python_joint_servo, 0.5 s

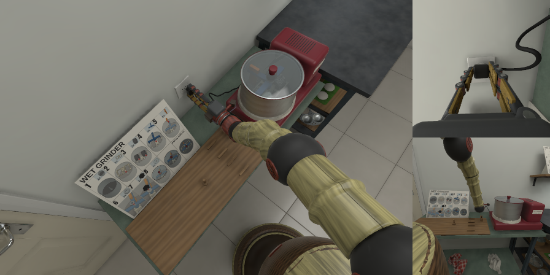R joints 18 41 69 41 156 63 102, 864 -166 171, 100 6 0, -1 1 -100, 39. Torso joints 269. Base. Camera 345 84 951, 36 -18 -91, -63 -77 -10
arm.servo_j([0.317, 0.709, 1.205, 0.714, 2.715, 1.097, 1.784])
arm.gripper.move(0.039)
torso.move(0.269)
base.move(0.000, 0.000, 0.000)

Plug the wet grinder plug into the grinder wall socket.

arm.servo_j([0.297, 0.711, 1.203, 0.713, 2.738, 1.093, 1.775])
arm.gripper.move(0.037)
